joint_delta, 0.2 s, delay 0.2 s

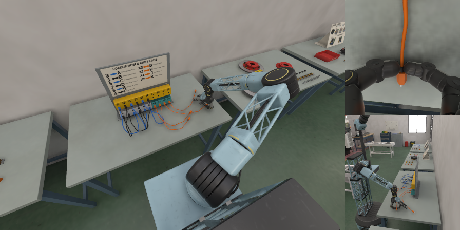R joints 72 71 53 97 -83 48 3, 645 -451 5, 11 -14 -98, 96 29 7, 5, tips 0 -16 157, 30 123 158, 0 12 160, -30 123 158. Torso joints 620. Base. Camera 9 172 915, 57 -25 -78, -41 -91 0

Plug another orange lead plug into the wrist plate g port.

R503487506505513504493495t500506498i500495504m500491496r500491506 B500500500
